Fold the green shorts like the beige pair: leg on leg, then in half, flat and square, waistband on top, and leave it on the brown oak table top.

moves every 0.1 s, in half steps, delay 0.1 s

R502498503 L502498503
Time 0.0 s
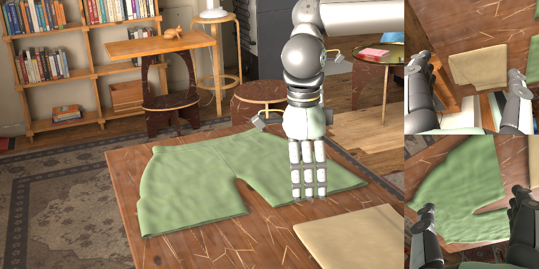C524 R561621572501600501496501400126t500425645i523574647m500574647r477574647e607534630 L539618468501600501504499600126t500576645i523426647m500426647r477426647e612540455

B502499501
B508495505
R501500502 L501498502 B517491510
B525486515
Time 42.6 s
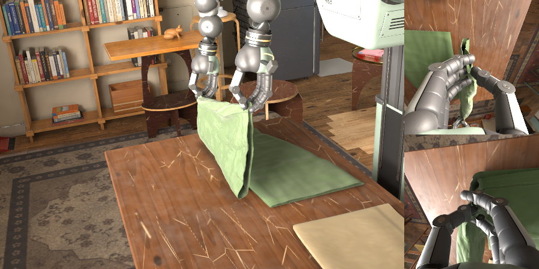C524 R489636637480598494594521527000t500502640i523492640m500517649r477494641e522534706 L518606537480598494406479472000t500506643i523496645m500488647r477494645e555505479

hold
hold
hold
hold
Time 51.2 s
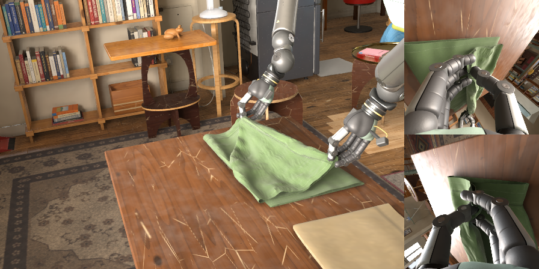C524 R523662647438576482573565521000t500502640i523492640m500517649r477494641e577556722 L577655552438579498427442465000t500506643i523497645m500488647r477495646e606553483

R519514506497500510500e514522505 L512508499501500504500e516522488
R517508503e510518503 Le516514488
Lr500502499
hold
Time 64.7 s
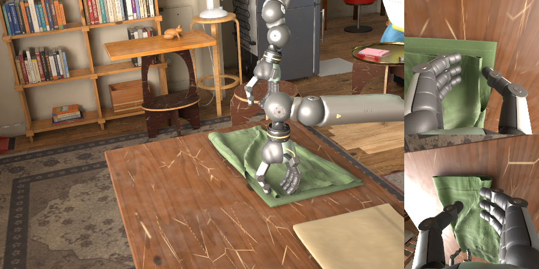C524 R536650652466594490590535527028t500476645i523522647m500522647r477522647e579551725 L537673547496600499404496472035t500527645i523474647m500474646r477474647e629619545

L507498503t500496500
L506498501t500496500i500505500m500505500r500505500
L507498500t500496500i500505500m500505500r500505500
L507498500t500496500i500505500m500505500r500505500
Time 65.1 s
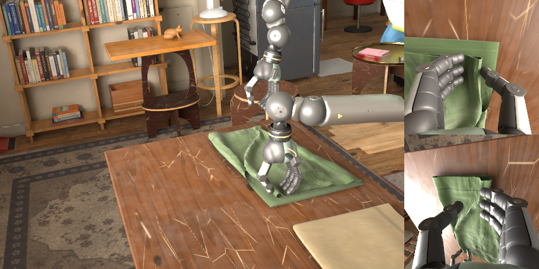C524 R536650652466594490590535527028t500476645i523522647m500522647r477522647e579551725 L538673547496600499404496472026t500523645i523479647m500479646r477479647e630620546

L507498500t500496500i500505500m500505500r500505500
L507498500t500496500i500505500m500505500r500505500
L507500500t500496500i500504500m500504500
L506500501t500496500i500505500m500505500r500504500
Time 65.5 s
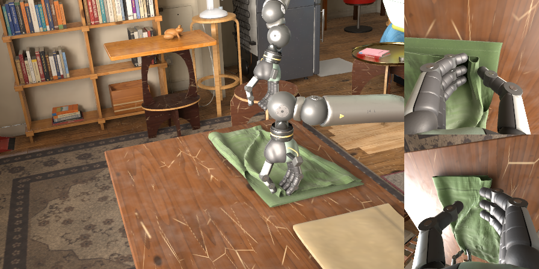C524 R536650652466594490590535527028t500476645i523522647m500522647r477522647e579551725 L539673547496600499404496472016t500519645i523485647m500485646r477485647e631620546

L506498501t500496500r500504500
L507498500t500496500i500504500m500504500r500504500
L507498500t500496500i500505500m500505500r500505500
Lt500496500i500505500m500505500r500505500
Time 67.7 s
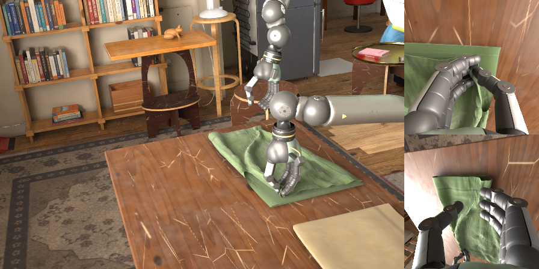C524 R536650652466594490590535527028t500476645i523522647m500522647r477522647e579551725 L540672545496600499404496472000t500509645i523504644m500492649r477502645e632620546

L494500482
L493502483
L492500486
L495502489
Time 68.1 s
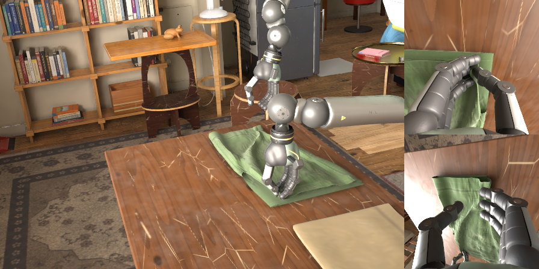C524 R536650652466594490590535527028t500476645i523522647m500522647r477522647e579551725 L538672541496600499404496472000t500509645i523504644m500492649r477502645e630620545

L498502494
hold
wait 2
L500498497t500490496i500499501m500510496r500500499
L498498497t500493497i500495501m500507496r500497500
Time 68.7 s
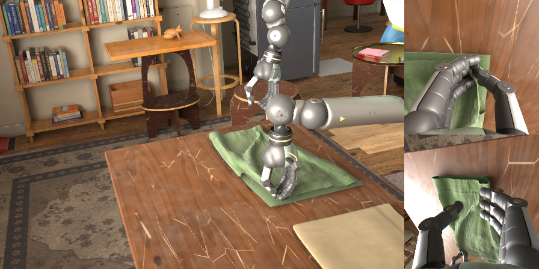C524 R536650652466594490590535527028t500476645i523522647m500522647r477522647e579551725 L537672540496600499404496472000t500509645i523504644m500492649r477502645e629619544

L492498496t500500499i500488502m500500498r500491501
L491498494t500498500i500491502m500502498r500493502
L491498494t500502500i500491501m500499498r500491501
L489496495t500501500i500496501m500501498r500496501
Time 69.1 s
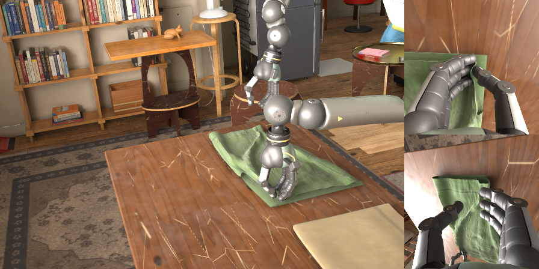C524 R536650652466594490590535527028t500476645i523522647m500522647r477522647e579551725 L535672540496600499404496472001t500509645i523496646m500491648r477495646e627618544

L486496495t500505499i500493500m500498498r500494500
L484498494t500502499i500498500m500500499r500499500
L484498494t500504500i500496500m500496500r500496500
L484498494t500506500i500494500m500494501r500494500
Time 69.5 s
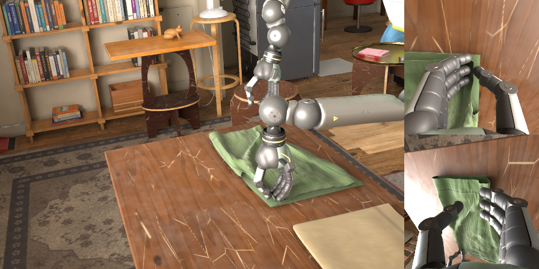C524 R536650652466594490590535527028t500476645i523522647m500522647r477522647e579551725 L532672539496600499404496472005t500512645i523490646m500490646r477490647e624617543

L483496493t500509500i500490500m500491501r500490500
L483496493t500510500i500489500m500490500r500489500
L484494494t500508500
L485492493r500496500
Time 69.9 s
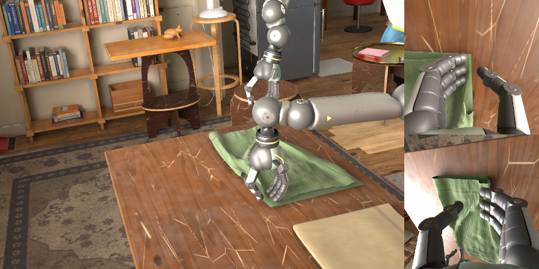C524 R536650652466594490590535527028t500476645i523522647m500522647r477522647e579551725 L528672537496600499404496472020t500520645i523481646m500482647r477481647e620614542

L488486494
L489480495
L493476497
L496472498
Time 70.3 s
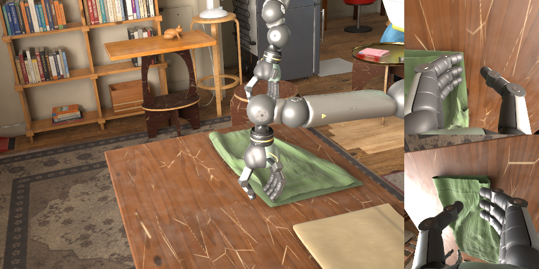C524 R536650652466594490590535527028t500476645i523522647m500522647r477522647e579551725 L524669536496600499404496472029t500524645i523477646m500477646r477477647e617612541

L500472497
L503476498
L504484499
hold
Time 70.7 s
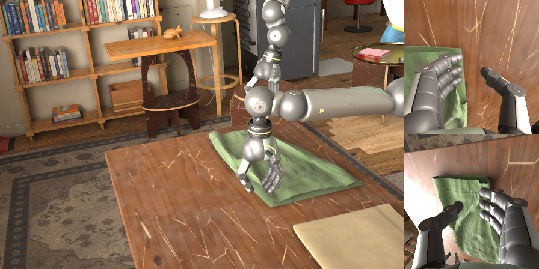C524 R536650652466594490590535527028t500476645i523522647m500522647r477522647e579551725 L524664536496600499404496472030t500525645i523477646m500477646r477477647e616612542

hold
hold
R514498475500498497500t500499500i500501500m500501500r500501500
R525498450502498496500m500502500r500502500
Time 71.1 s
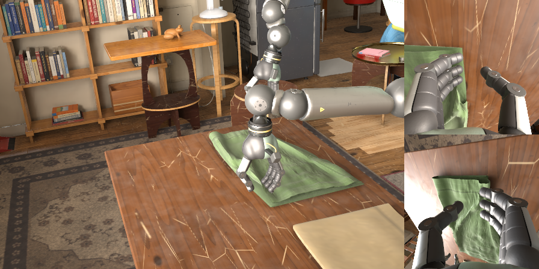C524 R536650652467594490590535527028t500476645i523522647m500522647r477522647e579551725 L524663536496600499404496472030t500525645i523477646m500477646r477477647e616612542

R533498429502498496500t500498500i500502500
R536498423503496493500
R537500422503496493500t500498500i500502500m500502500r500502500
R539502418503496493500r500501500e441514414
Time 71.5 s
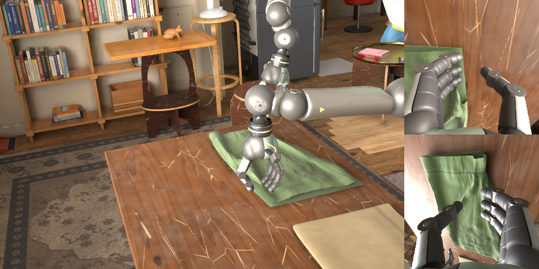C524 R543650637471595491590530530031t500475645i523524647m500524647r477524647e569553715 L524663536496600499404496472030t500525645i523477646m500477646r477477647e616612542

R542504418503496490500t500498500i500502500m500502500r500502500e443510408
R540506419503494490500i500501500r500501500
R538510426503494490500t500498500i500502500m500502500r500502500
R536512430504496492500i500501500m500501500r500501500
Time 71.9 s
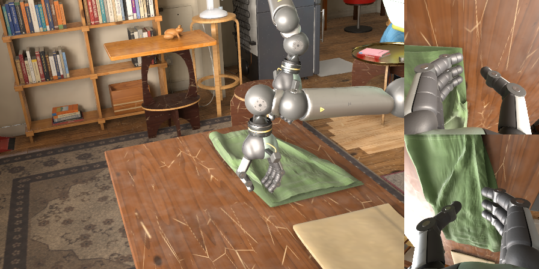C524 R551652620478597492591524534035t500473645i523525647m500526647r477525647e557556696 L524663536496600499404496472030t500525645i523477646m500477646r477477647e616612542

R533514437504496492500t500498500i500502500m500502500r500502500e470498413
R531516441503494490500i500501500m500501500r500501500e474490420
R525518450503494490500t500498500i500502500m500502500r500502500e484500437
R522520459504496492500i500501500m500501500r500501500
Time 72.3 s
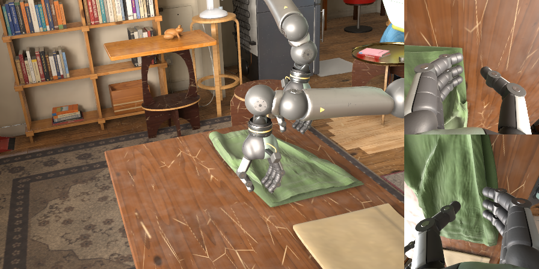C524 R558655607484599494591517538038t500471645i523527647m500527647r477527647e551557678 L524664536496600499404496472030t500525645i523477646m500477646r477477647e616612542

R519520469503496493500t500498500i500502500m500502500r500502500
R517518476501496494500t500499500i500501500m500501500r500501500
R513516481501496494500t500498500i500502500m500502500r500502500
R511514485501498494500r500502500
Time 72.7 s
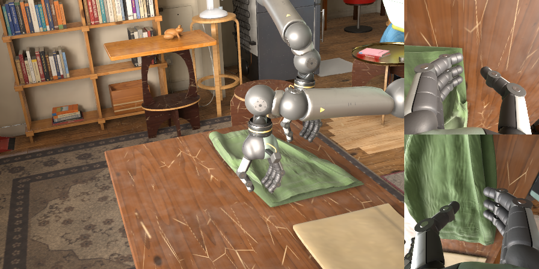C524 R561660600490599495591511541041t500470645i523529647m500529647r477529647e550560669 L524663536496600499404496472030t500525645i523477646m500477646r477477647e616612542

R507508490
hold
hold
hold
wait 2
